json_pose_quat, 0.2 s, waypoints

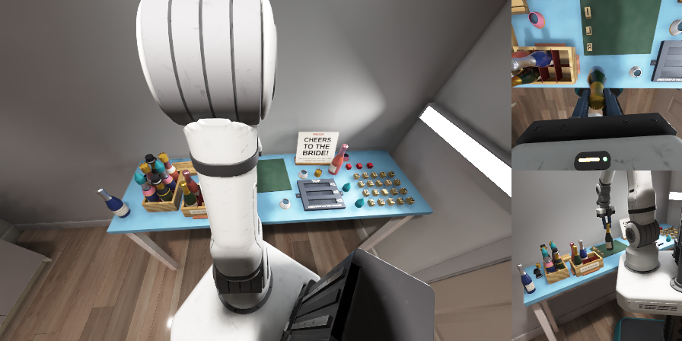R 252 -284 251, 0 0 -100, -74 -67 0, 26. Base. Head -57 49. Camera -34 84 765, 36 -55 -75, -84 -55 0
{"arm": {"position": [0.252, -0.284, 0.251], "rotation": [0.001, 0.915, -0.404, -0.002], "gripper": 0.026}, "base": [0.000, 0.000, 0.000], "head": [-0.994, 0.849]}

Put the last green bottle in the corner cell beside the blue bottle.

{"arm": {"position": [0.278, -0.277, 0.259], "rotation": [0.001, 0.967, -0.256, -0.002], "gripper": 0.000}, "head": [-0.991, 0.848]}
